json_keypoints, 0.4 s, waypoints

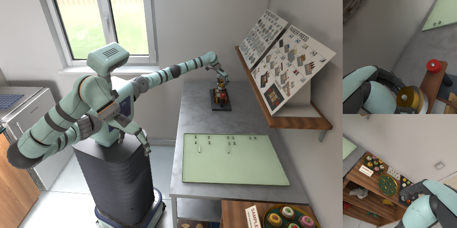R 456 -325 437, 0 0 -100, 100 0 0, 81, tips 13 -10 103, 18 89 104, 3 90 105. L 459 711 161, 2 -3 -100, -100 6 -2, 30, tips 12 -19 104, 20 -62 105, 6 -61 105. Base. Camera 784 -685 874, -39 72 -57, 89 45 -4
{"right": {"points": [456.3, -324.6, 557.0, 405.5, -324.8, 437.2, 506.1, -324.8, 436.8], "thumb": [12.6, -10.4, 103.3], "index": [17.8, 89.0, 104.3], "middle": [3.4, 89.6, 105.3]}, "left": {"points": [456.8, 714.4, 280.8, 433.7, 712.5, 160.5, 483.6, 709.4, 161.3], "thumb": [12.3, -18.9, 104.2], "index": [20.1, -62.3, 105.3], "middle": [5.7, -60.8, 105.3]}, "base": [0.0, 0.0, 0.000]}

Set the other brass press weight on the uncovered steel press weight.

{"right": {"points": [456.2, -324.8, 557.0, 405.4, -325.0, 437.2, 506.0, -325.0, 436.8]}, "left": {"points": [456.2, 714.4, 280.0, 432.5, 712.5, 159.6, 483.6, 709.4, 160.5], "thumb": [12.3, -18.0, 104.2], "index": [20.1, -63.4, 105.3], "middle": [5.7, -61.9, 105.3]}, "base": [-0.1, 0.1, 0.000]}
